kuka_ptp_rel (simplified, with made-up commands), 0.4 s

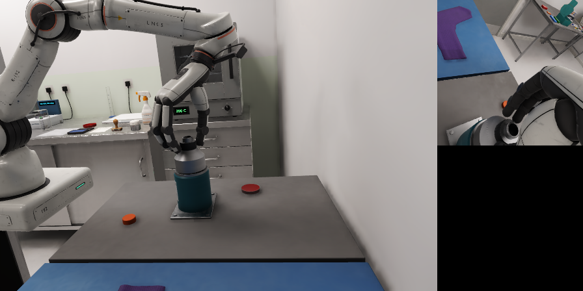R joints -9 33 71 -69 135 96, 607 0 184, 1 3 -100, -74 -67 -3, 46, tips 21 33 177, 30 99 178, 6 100 178, -18 100 173, -39 103 155. Torso joints 507. Base. Camera 823 -668 370, -19 94 -28, 98 18 -8

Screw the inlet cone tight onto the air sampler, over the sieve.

PTP_REL {A1 -4.20, A2 -13.81, A3 20.16, A4 4.44, A5 -33.87, A6 -10.59}
GRIP(45.1)
